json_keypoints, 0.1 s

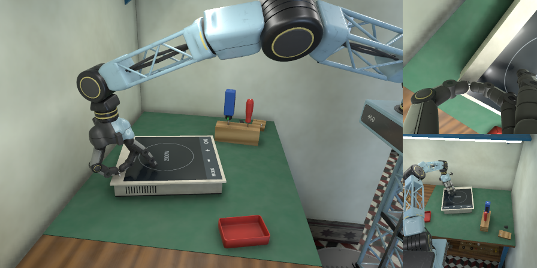R 929 37 86, -8 -6 -100, -76 -65 10, 1, tips 0 -15 158, 30 107 171, 0 10 160, -30 100 174. Base. Camera 685 741 557, 0 -90 -43, -100 -2 4
{"arm": {"points": [938.1, 44.0, 205.0, 936.9, 43.7, 84.5, 920.8, 29.9, 86.6], "thumb": [0.0, -14.6, 158.3], "index": [30.3, 107.0, 170.6], "middle": [0.0, 10.1, 160.3], "ring": [-30.3, 100.0, 174.0]}, "base": [0.0, 0.0, 0.000]}

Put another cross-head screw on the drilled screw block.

{"arm": {"points": [938.3, 44.1, 214.0, 936.7, 43.4, 93.6, 921.5, 30.5, 95.6], "thumb": [0.0, -7.7, 154.1], "index": [30.3, 103.2, 172.7], "middle": [0.0, 0.1, 154.3], "ring": [-30.3, 95.3, 175.9]}, "base": [-0.1, 0.0, 0.000]}
